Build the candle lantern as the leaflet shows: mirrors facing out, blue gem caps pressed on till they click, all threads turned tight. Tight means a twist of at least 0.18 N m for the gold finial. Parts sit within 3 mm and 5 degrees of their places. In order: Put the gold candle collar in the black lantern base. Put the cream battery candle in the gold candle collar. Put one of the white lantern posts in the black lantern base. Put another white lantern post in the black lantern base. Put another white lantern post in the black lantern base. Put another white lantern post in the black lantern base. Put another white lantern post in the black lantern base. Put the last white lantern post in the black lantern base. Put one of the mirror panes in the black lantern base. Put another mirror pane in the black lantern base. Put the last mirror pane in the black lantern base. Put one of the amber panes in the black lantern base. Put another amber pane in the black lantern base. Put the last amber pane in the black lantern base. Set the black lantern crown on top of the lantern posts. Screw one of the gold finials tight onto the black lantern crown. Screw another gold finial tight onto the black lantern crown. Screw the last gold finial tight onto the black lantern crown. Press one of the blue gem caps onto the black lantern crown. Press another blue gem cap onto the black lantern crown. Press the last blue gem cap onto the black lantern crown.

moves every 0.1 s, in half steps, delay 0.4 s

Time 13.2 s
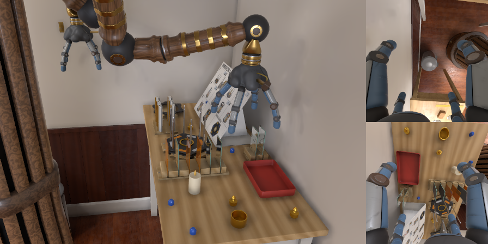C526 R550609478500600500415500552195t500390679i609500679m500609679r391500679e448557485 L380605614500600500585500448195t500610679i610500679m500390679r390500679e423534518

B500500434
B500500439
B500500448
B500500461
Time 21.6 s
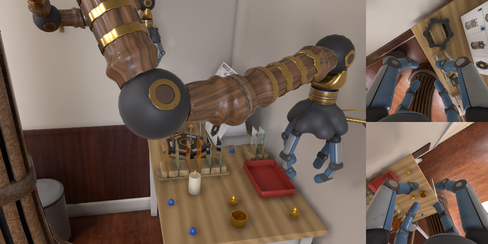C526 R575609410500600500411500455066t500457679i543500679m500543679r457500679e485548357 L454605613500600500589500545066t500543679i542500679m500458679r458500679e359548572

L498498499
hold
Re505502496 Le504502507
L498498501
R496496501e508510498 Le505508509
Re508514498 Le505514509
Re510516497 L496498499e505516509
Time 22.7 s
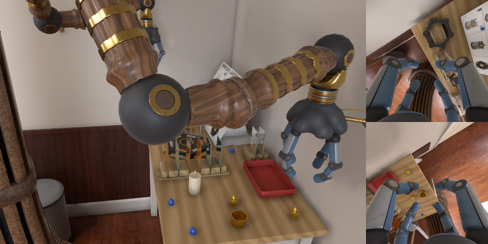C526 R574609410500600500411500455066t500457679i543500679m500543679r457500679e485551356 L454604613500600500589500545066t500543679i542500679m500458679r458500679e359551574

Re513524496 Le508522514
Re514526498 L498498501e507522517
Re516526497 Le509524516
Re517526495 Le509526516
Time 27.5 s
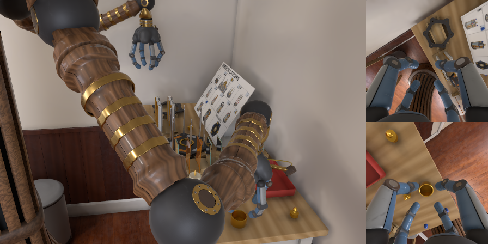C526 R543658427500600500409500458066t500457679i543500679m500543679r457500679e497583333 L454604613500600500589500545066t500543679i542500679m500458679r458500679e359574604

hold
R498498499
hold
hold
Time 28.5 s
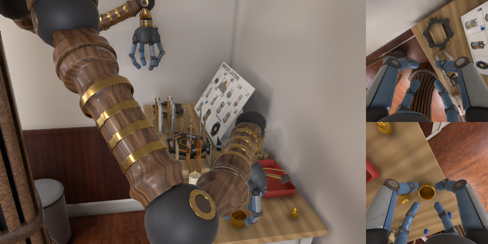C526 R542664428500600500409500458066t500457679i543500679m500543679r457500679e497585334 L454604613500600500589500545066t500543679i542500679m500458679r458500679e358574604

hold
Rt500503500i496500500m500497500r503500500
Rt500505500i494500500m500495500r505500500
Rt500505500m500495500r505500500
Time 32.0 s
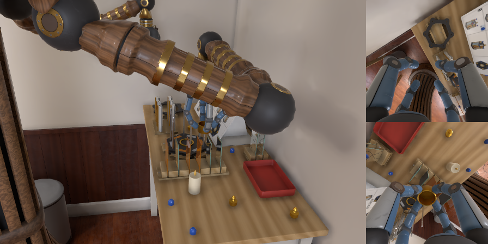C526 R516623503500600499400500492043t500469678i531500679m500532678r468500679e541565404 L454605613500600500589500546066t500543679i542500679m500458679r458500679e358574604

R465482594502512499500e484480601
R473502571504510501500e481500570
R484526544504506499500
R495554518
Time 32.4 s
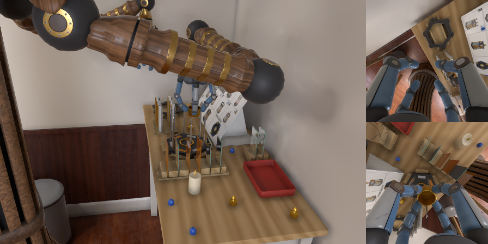C526 R507618528500600498400500503043t500469678i531500679m500532678r468500679e542557431 L454605613500600500589500545066t500543679i542500679m500458679r458500679e358574604

R500574500
R502584493
R501584496e487540491
R501584496e486536496
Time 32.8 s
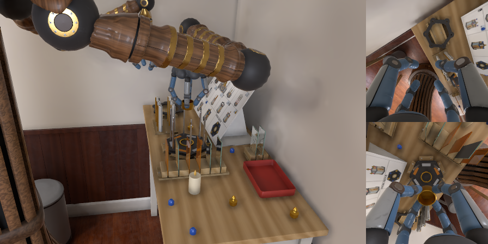C526 R503624540500600499400500508043t500469678i531500679m500532678r468500679e538560442 L454605613500600500589500545066t500543679i542500679m500458679r458500679e358574604

R501582496i478498489m499479489e479550494
R501576496e475554493
R499566496e480540496
R501542496
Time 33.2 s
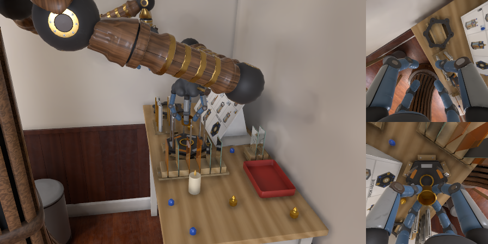C526 R503643539500600499400500508043t500469678i531500679m500532678r468500679e535569441 L454605613500600500589500545066t500543679i542500679m500458679r458500679e358574604

R499518496
R499504498
hold
hold
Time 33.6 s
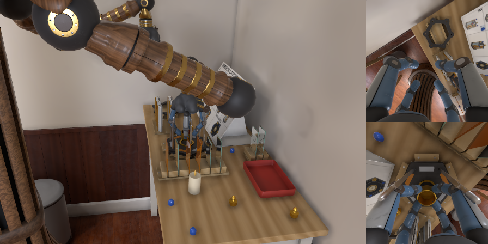C526 R503658539500600499400500508043t500469678i531500679m500531678r468500679e531577439 L454605613500600500589500546066t500543679i542500679m500458679r458500679e358574604

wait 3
R503498495
hold
hold
R499498498
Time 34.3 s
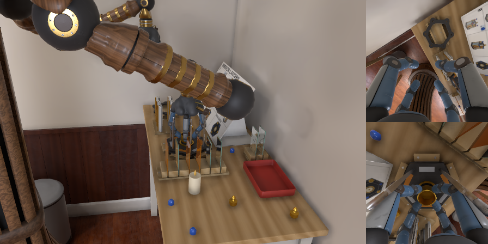C526 R503658539500600500400500508043t500469678i531500679m500531678r468500679e531578439 L454605613500600500589500545066t500543679i542500679m500458679r458500679e358574604

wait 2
R499500496
R499502496502502499500
R499508496
R499512498
R499512498
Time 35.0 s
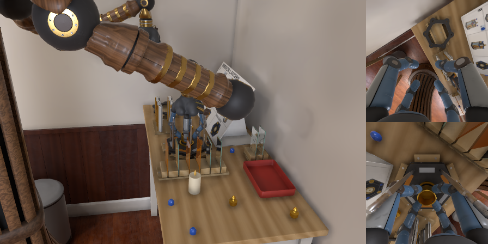C526 R503658539500600500400500508043t500469678i531500679m500531678r468500679e531578439 L454605613500600500589500545066t500543679i542500679m500458679r458500679e358574604

R499510498m499480490
R499506498
hold
hold
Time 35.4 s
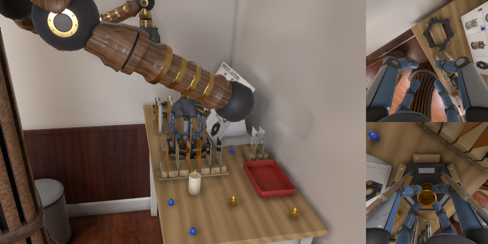C526 R503661539500600500400500509043t500469678i531500679m500531678r468500679e530579438 L454605613500600500589500545066t500543679i542500679m500458679r458500679e358574604

Rt500508497i488499495m499490496r512500495
R499498496t500501500i499500500m500499500r501500500
Rt500499500i501500500m500501500r499500500
Rt500498500i501500500m500501500r499500500
Rt500498499i502500499m500502499r498500499
R498496499t500498499i502500499m500502499r498500499
R498476499t500495500i507500500m500506500r495500500
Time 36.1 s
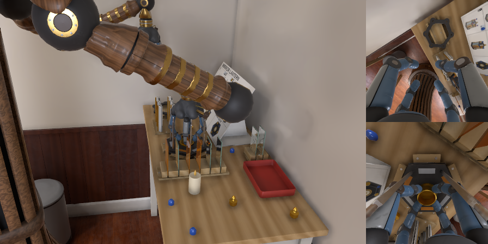C526 R503662539501600500400500509046t500467679i533500680m500533679r466500679e530579438 L454605613500600500589500545066t500543679i542500679m500458679r458500679e358574604

R499450498i505500500m500504500r496500500
R501420498m500503501e517462509
R499400496e522452512
R497392497
R497392497
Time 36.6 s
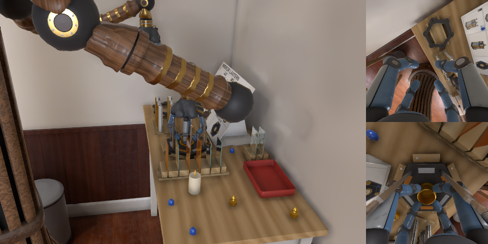C526 R503658539500600501400500509054t500463679i537500679m500537678r463500679e531578438 L454605613500600500589500545066t500543679i542500679m500458679r458500679e358574604

R498396494
R500408485
R503440460e517470480
R507472431
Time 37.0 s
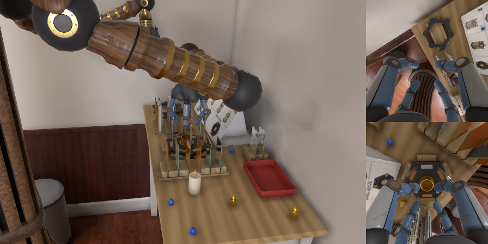C526 R503636539501600501400501509058t500461679i539500679m500538679r461500678e536567439 L454605613500600500589500545066t500543679i542500679m500458679r458500679e358574604

R512494399
R512506380e516508393
R512512373e522478383
R512514373e515476381
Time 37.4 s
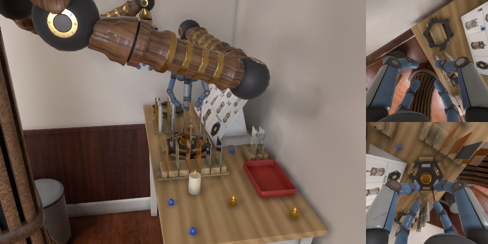C526 R503620533501600501400501509058t500461679i539500679m500538679r461500678e540562433 L454605613500600500589500545066t500543679i542500679m500458679r458500679e358574604

R512518378497500503500e500496381
R510524380e488508381
R510530386
R510536393
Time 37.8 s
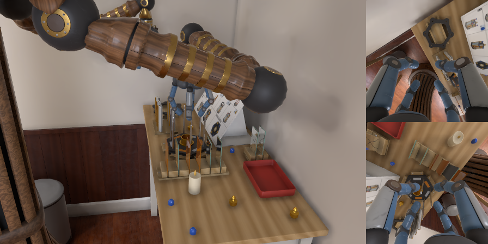C526 R506621507501600502400501509058t500461679i539500679m500538679r461500678e543560406 L454604613500600500589500545066t500543679i542500679m500458679r458500679e358574604

R508546402
R506558415
R505566438
R503564462
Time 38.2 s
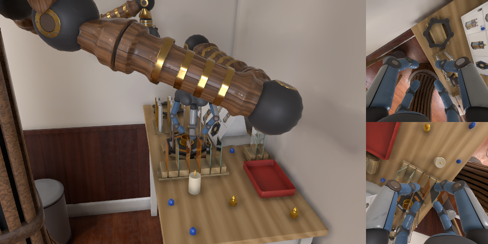C526 R508627482500600501400500509058t500461679i539500679m500538679r461500678e539562379 L454605613500600500589500546066t500543679i542500679m500458679r458500679e358574604

R501542483
R498518494
R498506499
hold
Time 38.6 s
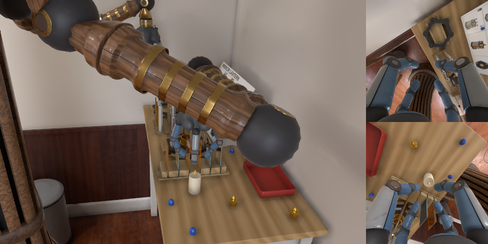C526 R509641465500600500400500509058t500461679i539500679m500538679r461500678e531566363 L454604613500600500589500546066t500543679i542500679m500458679r458500679e358574604

hold
hold
hold
hold
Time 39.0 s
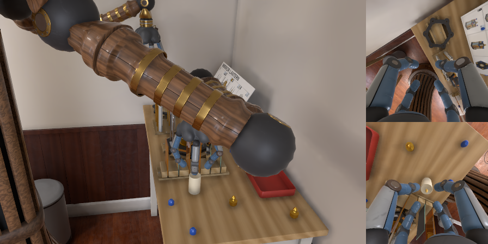C526 R510645464500600500400500509058t500461679i539500679m500538679r461500678e530567362 L454605613500600500589500545066t500543679i542500679m500458679r458500679e359574604

R498500501
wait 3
R499514498500498500500
R499532498
R499540498
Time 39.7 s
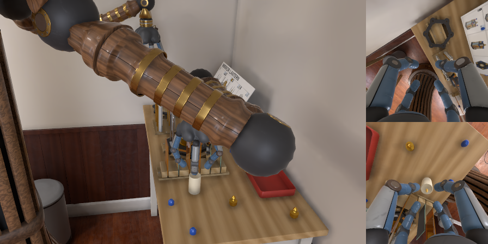C526 R509646465500600500400500509058t500461679i539500679m500538679r461500678e530568363 L454605613500600500589500545066t500543679i542500679m500458679r458500679e358574604

R499542498
R499538498
R499530498
R499516498
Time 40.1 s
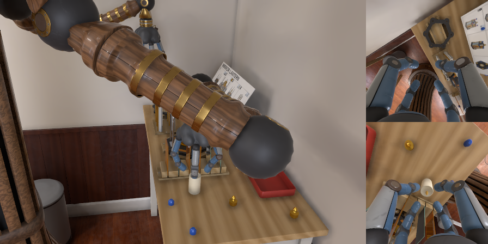C526 R510652464500600500400500508058t500461679i539500679m500538679r461500678e529570363 L454605613500600500589500545066t500543679i542500679m500458679r458500679e358574604

R498504499
hold
hold
Rt500503500i497500500m500497500r502500500
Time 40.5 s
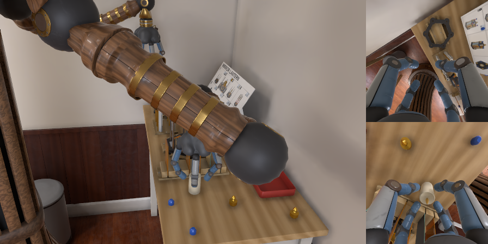C526 R510658464499600500400499508058t500461679i539500679m500538679r461500678e528572363 L454605613500600500589500545066t500543679i542500679m500458679r458500679e358574604

Rt500505500i495500500m500495500r504500500
R499500498t500505500m500495500
Rt500505500i495500500m500495500r504500500
Rt500505500i495500500m500495500r504500500
Rt500505500i495500500m500495500r504500500
Rt500505500i495500500m500495500r504500500
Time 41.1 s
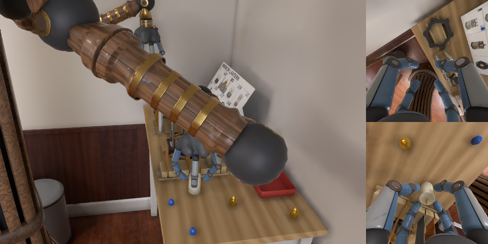C526 R510658464500600500400500508051t500465679i536500679m500535679r463500678e528573363 L454605613500600500589500545066t500543679i542500679m500458679r458500679e358574604

Rt500505500i495500500m500495500r504500500
Rt500501500i495500500m500499500r504500500
Ri499500499r504500500
Rt500499499i500500499r501500500
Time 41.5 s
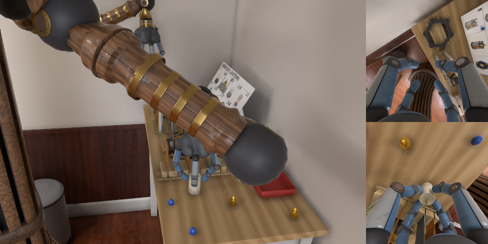C526 R510658464500600500400500508040t500471679i530500679m500530679r468500679e528573363 L454605613500600500589500545066t500543679i542500679m500458679r458500679e358574604

Rt500508497i491500496m500489496r507500497
Rt500513494i482500492m500482492r514500493
Rt500513495m500482492r515500493
R499494498
R500476500
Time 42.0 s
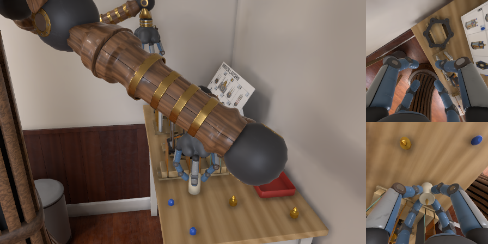C526 R510658464500600500400500508037t500472679i528500679m500529679r471500679e528573363 L454605613500600500589500545066t500543679i542500679m500458679r458500679e358574604

R498454501
R497426505
R498404513t500513494i482499492m501481491r516500492
R497398524t500514493i480499490m501479489r518500491
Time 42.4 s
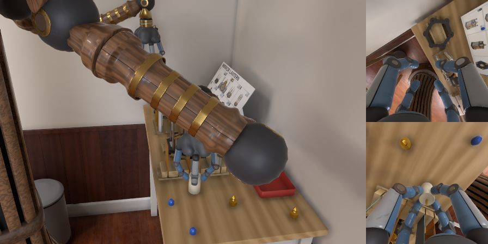C526 R510656465500600500400500508035t500473679i526500679m500528679r472500678e528572363 L454605613500600500589500545066t500543679i542500679m500458679r458500679e358574604

R496400537t500516492i478499489m501477488r520500490
R493406552r520500489
R491412567
R490426584
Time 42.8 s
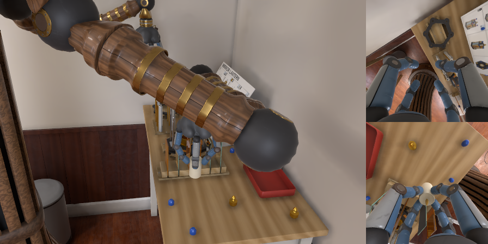C526 R510637468500600500400500508035t500473679i526500679m500528679r472500678e533564366 L454604613500600500589500545066t500543679i542500679m500458679r458500679e358574604

R490442599
R489460610
R486474615
R487482617e506482625
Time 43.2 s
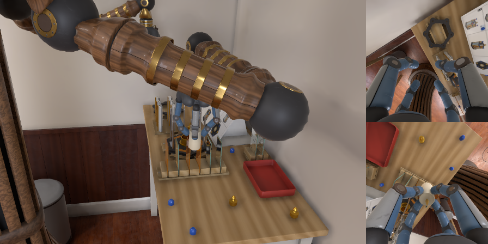C526 R508618482500600500400500508034t500474679i526500679m500527679r472500678e542557384 L454605613500600500589500545066t500543679i542500679m500458679r458500679e359574604

R487486617
R488492614
R489502610
R491518597
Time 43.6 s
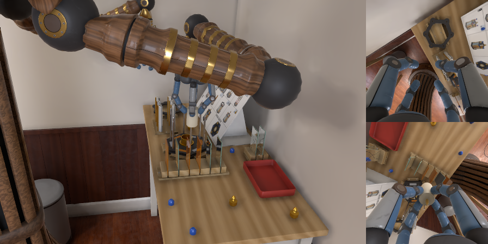C526 R506612508499600499400499508034t500474679i526500679m500527679r472500678e545553413 L454605613500600500589500545066t500543679i542500679m500458679r458500679e358574604

R494536577e479508569
R497558545e482520539
R498574515e486536510
R500584500e488544495
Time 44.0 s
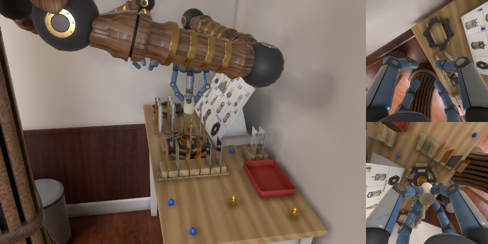C526 R504612533499600498400499508034t500474679i526500679m500527679r472500678e542552437 L454605613500600500589500545066t500543679i542500679m500458679r458500679e358574604

R503584495
R500580494
R499570496
R501544496
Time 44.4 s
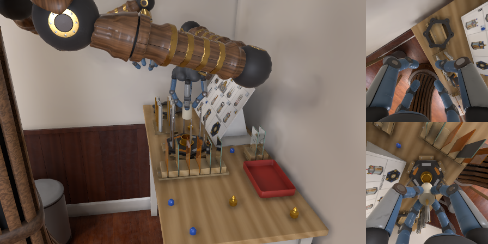C526 R503628540499600499400499508034t500474679i526500679m500527679r472500678e539558442 L454605613500600500589500545066t500543679i542500679m500458679r458500679e358574604

R501518496
R499504496
Rt500511495i484500492m501483492r513500494
R499500498
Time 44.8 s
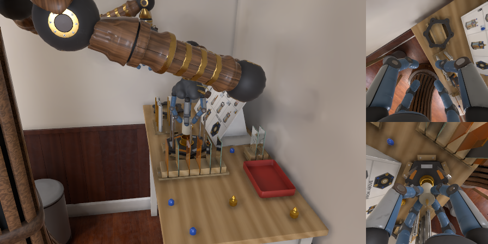C526 R503643539499600499400499508034t500474679i526500679m500527679r472500678e536566441 L454605613500600500589500546066t500543679i542500679m500458679r458500679e358574604

hold
hold
hold
hold
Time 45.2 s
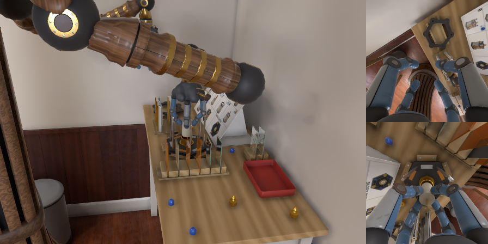C526 R503644539500600500400500508035t500473679i526500679m500528679r472500678e536567440 L454605613500600500589500545066t500543679i542500679m500458679r458500679e358574604

hold
R501498496
hold
hold
R499498496
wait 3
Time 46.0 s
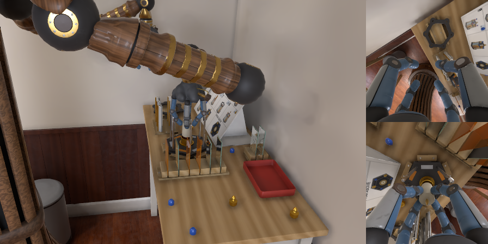C526 R503644539500600500400500508035t500473679i526500679m500528679r472500678e536567440 L454605613500600500589500545066t500543679i542500679m500458679r458500679e358574604

R499502496498500499500
R499508496
R499510498
R501512498
R501510496
R499506496
hold
